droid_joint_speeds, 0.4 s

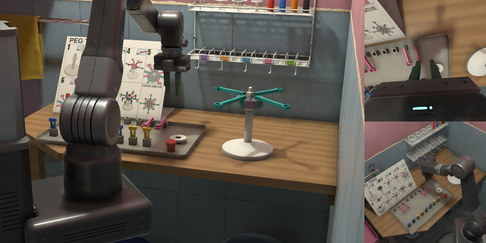R joints -50 36 81 -1 60 7, 448 357 145, 4 3 -100, 68 -73 0, 24. Torso joints 421. Base. Camera -300 -1208 609, 43 85 -31, 90 -45 1

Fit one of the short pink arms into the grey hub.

[-0.15, 0.26, 0.13, 0.00, -0.41, -0.02, 0.78, 0.000, 0.000, 0.000, 0.000]
